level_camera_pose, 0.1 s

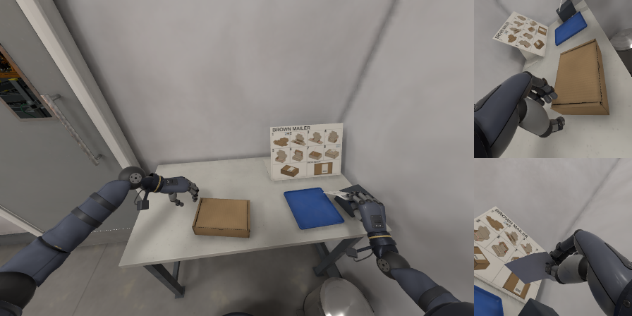R 442 513 376, 6 37 93, -10 -92 38, 0, tips 15 42 124, 21 54 125, 5 52 126, -12 48 121, -28 50 109. L -197 537 378, 13 99 6, -90 15 -40, 35, tips 15 -22 124, 21 -72 125, 4 -72 125, -12 -73 121, -27 -75 109. Base. Camera 1457, 0 64 77, 100 0 0
R611628344506537593490408538000t500500500i500500500m500500500r500500500l500500500 L451634345513599506410515460035t500500500i500500500m500500500r500500500l500500500 B500500500

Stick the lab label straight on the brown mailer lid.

R599628344509537593492408537000t501509497i499494498m500496498r499500500 L444634347513599504404514476036
